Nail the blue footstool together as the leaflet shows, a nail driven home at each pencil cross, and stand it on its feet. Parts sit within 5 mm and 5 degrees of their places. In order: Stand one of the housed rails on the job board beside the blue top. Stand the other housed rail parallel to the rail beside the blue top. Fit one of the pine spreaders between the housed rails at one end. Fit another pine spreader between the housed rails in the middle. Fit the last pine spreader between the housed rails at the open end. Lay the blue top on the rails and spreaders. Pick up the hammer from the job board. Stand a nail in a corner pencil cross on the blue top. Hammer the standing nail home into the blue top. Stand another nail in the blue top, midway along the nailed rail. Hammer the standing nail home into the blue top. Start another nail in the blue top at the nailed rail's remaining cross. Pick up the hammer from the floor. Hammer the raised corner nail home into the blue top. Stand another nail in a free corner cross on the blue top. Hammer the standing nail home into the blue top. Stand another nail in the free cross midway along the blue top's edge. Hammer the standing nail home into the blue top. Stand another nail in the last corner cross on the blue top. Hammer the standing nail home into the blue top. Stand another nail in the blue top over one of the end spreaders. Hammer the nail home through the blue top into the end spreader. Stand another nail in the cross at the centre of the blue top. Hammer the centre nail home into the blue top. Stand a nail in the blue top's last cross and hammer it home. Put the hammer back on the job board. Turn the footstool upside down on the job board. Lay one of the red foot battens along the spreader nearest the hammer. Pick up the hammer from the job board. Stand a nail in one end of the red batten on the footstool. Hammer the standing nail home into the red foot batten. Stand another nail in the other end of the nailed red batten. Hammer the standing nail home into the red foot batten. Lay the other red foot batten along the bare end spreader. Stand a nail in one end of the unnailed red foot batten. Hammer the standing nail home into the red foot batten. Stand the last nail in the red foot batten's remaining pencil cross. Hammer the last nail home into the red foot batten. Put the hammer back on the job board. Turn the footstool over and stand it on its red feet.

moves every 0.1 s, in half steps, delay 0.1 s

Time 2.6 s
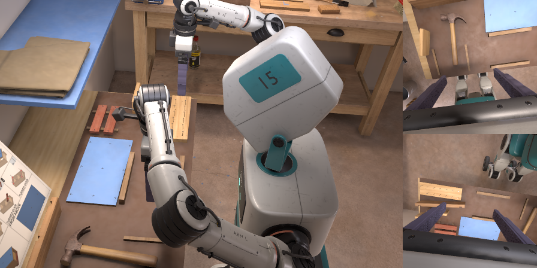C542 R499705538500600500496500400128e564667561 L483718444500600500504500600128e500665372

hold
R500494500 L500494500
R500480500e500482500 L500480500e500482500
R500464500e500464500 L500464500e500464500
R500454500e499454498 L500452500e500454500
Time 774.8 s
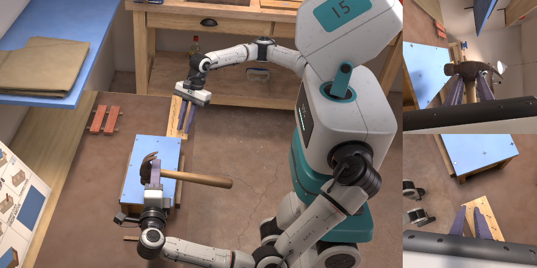C542 R501772558480593469416499554024e579717621 L482734472498500600501400500030e557744398

R506494505475498514500
R502498499472498517500
R500498500470500518500
R503498501470500518500
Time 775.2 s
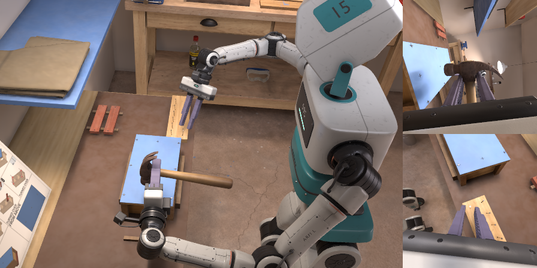C542 R502770560470583453416500554024e591715626 L482734472498500600501400500030e557744398

R503498501471500520500
R501496502471500520500
R503496501470500518500
R503496503470500518500
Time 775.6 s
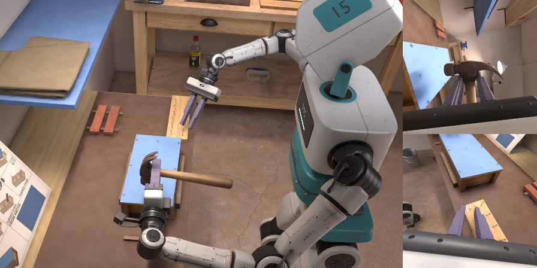C542 R503770560459565436416500554024e601713629 L482734472498500600501400500030e557744398

R501496504471500520500
R501494504473500519500
R503496503474500517500
R499500498479500513500
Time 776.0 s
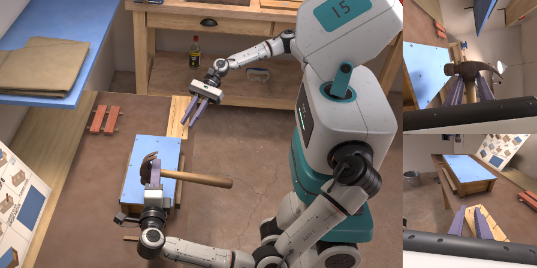C542 R503769561452544425416500554024e605716629 L482734472498500600501400500030e557744398

R496506493486500509500
R496506493493500504500
hold
hold
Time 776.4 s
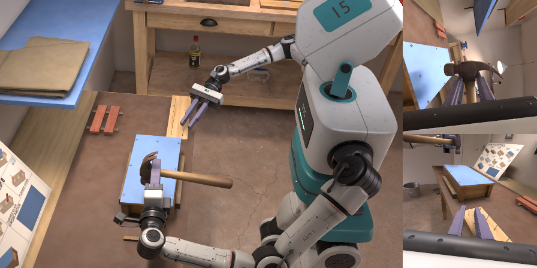C542 R502770560450535421416500554024e605720628 L482734472498500600501400500030e557744398

hold
R498512494501500502491
R494522489
R491522486
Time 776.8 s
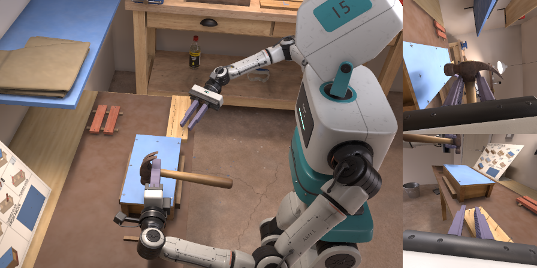C542 R502772559449534421416500554024e605722627 L482734472498500600501400500030e557744398

R491514484
R494508489
R497500497500500500500
R500498500
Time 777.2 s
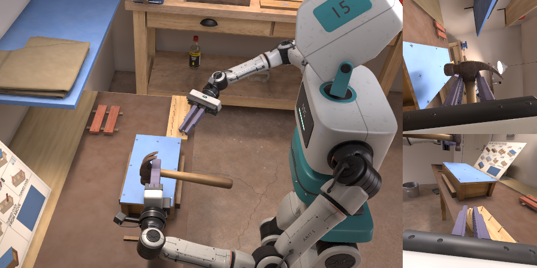C542 R500774557449534421416500554015e603725626 L482734472498500600501400500030e557744398

R502500499500500500485
hold
hold
hold
R497496499 L497486497
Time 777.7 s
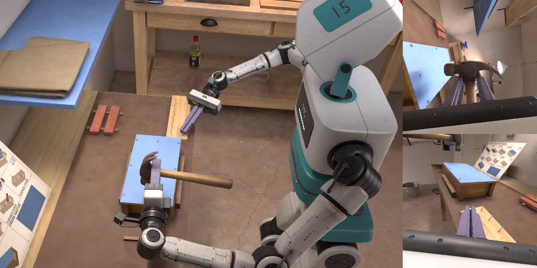C542 R500774557449534421416500554003e603725626 L482734472498500600501400500030e557744398

R495490497 L493476492502498499500
R497474497 L496480493
R499456496
R495440485 L500496500500500500500
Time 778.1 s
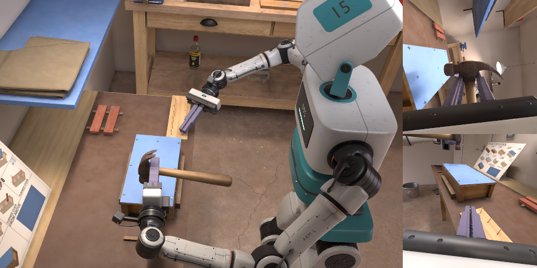C542 R500771556449534421416500554003e603722627 L481731471498500600500400500030e557743398

R492432469498500501500
R487432452
R482438436
R476462419
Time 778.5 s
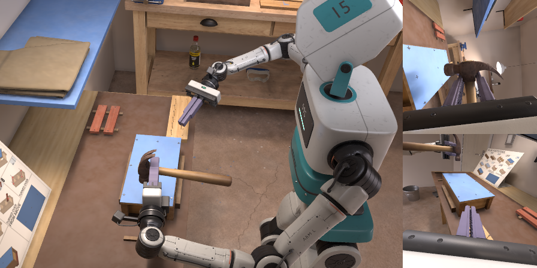C542 R497756548449534421416500554003e600719627 L481731471498500600500400500030e557743398

R470486407
R466498400e429520474
R468500399e423512470
R469502401e423510463
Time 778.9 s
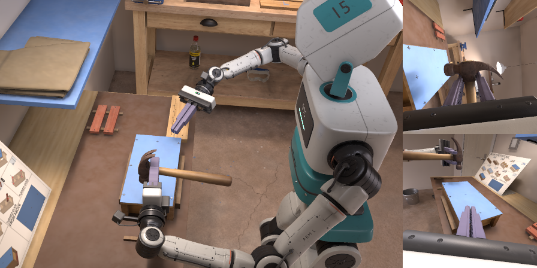C542 R491753527449534421416500554003e585723622 L481731471498500600500400500030e557743398

R469502401e422504458
R467502401e420500452
R467502401e420500446
R467504401e428510439
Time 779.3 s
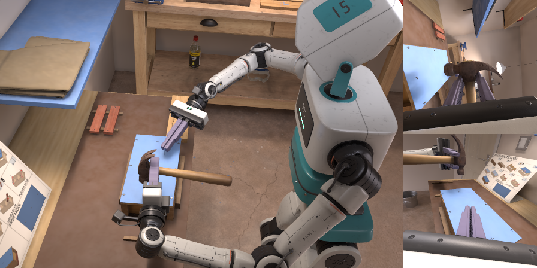C542 R484753505450533420416500553003e568724611 L481731471497500600500400500030e557743398

R468504405e437516434
R473502422e453520439
R480502443
R489502472
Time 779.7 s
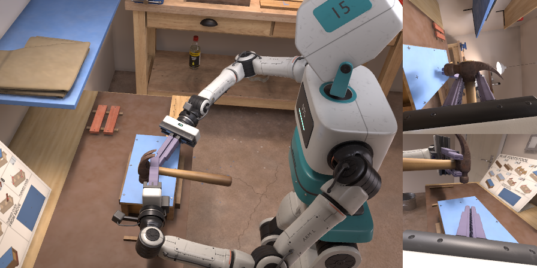C542 R477754486450533420415500553003e557727598 L481731471497500600500400500030e557743398

R498502492
hold
hold
R498500480500500500505
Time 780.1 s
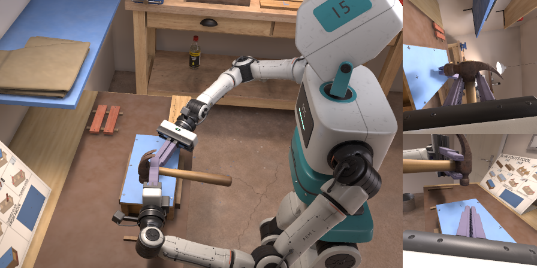C542 R477754484449534421416500554003e556728597 L481731471497500600500400500030e557743398

R496502459
R493504444502500499500
R493504439
R496506447
